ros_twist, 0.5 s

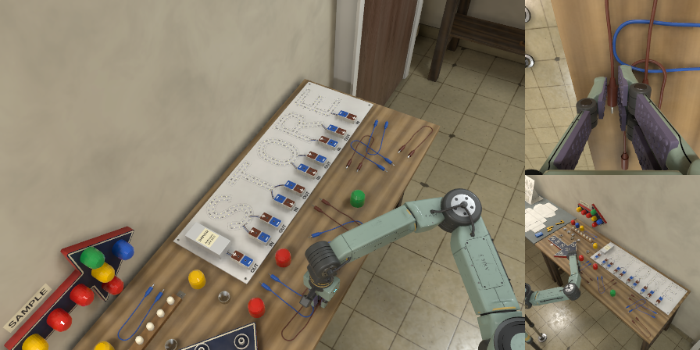R 665 152 820, 1 0 -100, 98 18 1, 12. Base. Camera 281 558 2102, 52 -36 -78, -65 -76 -8

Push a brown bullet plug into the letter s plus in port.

twist: {linear: {x: 0.000, y: -0.001, z: 0.000}, angular: {x: 0.00, y: 0.00, z: 0.01}}
gripper: {position: 0.009}
cmd_vel: {linear: {x: 0.000, y: 0.000}, angular: {z: 0.000}}
